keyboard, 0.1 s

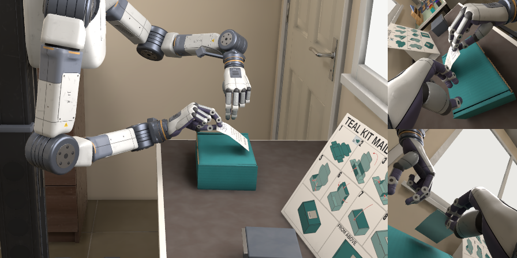R 85 566 1556, 95 31 2, 31 -95 1, 0, tips 15 40 123, 24 52 125, 6 51 125, -10 43 56, -22 41 51. L 128 569 1670, 1 100 -6, -8 6 99, 26, tips 15 -26 124, 24 -67 126, 7 -67 125, -10 -40 66, -21 -39 59. Base. Camera 720, 1 35 94, 100 -3 0

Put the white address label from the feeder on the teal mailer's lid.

R> f1 L> d1 s1 x1
